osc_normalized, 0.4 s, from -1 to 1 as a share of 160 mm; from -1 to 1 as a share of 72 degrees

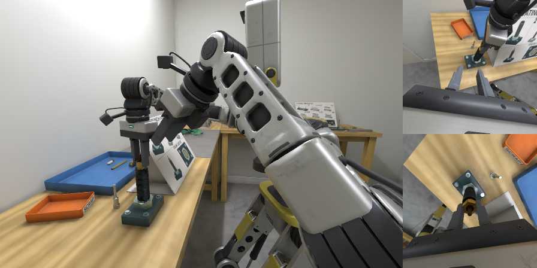R 457 66 171, 0 1 -100, 76 -64 0, 28. L 376 200 272, 52 -44 -73, -65 -76 0, 32. Base. Camera 343 614 364, -12 -97 -20, -99 12 0

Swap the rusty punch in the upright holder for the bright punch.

[0.000, 0.001, 0.079, 0.000, 0.000, 0.000, 0.67, 0.000, 0.000, 0.000, 0.000, 0.000, 0.000, 0.42, 0.000, 0.000, 0.000]
